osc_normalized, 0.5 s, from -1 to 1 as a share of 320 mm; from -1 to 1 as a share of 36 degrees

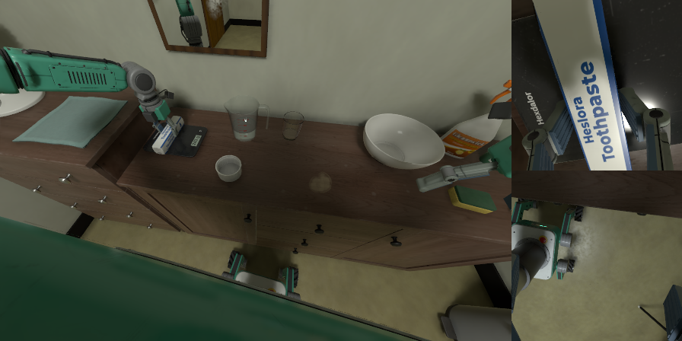R 329 -300 254, 0 0 -100, -1 -100 0, 116. L 525 484 45, 1 0 -100, 7 -100 0, 42. Base. Head 14 55. Camera 112 19 525, 55 14 -83, 24 -97 0

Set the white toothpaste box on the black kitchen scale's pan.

[0.000, 0.000, 0.000, 0.000, 0.000, 0.000, -1.00, -0.002, 0.001, 0.000, 0.000, 0.000, 0.000, -0.29, 0.000, 0.000, 0.000, 0.000, 0.000]
